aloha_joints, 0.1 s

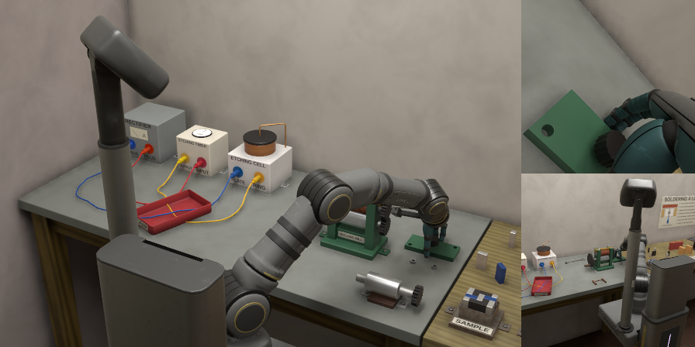R joints 32 40 8 75 20 34 -41, 602 -209 12, 0 0 -100, 100 0 0, 68, tips 12 0 105, 18 79 106, 3 82 105. Torso joints 456. Base. Camera -874 -621 961, 76 46 -45, 51 -86 -1
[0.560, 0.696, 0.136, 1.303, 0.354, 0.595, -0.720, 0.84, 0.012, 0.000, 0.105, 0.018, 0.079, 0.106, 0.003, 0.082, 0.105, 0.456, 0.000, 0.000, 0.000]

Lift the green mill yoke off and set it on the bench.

[0.538, 0.635, 0.118, 1.304, 0.338, 0.648, -0.676, 0.58, 0.012, 0.012, 0.105, 0.018, 0.068, 0.106, 0.003, 0.070, 0.105, 0.456, 0.000, 0.000, 0.000]
